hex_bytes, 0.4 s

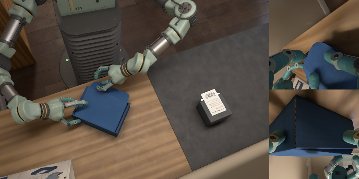R -179 1105 375, 75 60 29, 2 -45 89, 97, tips 0 -57 146, 49 29 147, -48 28 147. L -90 1097 502, -74 67 -7, 63 73 25, 37, tips 0 26 147, 22 -13 147, -24 -14 147. Base. Camera 2024, 6 92 39, 100 -6 0

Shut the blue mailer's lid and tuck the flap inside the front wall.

80080080080080080054E80080080080080080080080080089C8B88197FF8057A2BC98008008008008008008178127F6800800800
